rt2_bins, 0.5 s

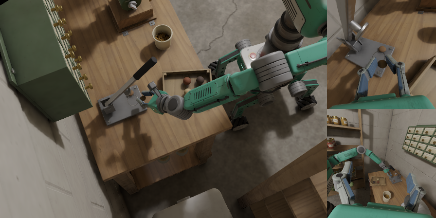R 426 -232 545, 29 95 -10, 95 -30 -10, 116. L 744 182 73, 51 -60 -62, -76 -65 0, 23. Camera 765 720 1425, -6 -33 -94, -96 29 -4

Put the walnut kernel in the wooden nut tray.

0 128 127 128 128 128 128 0 49 114 134 163 158 184 207
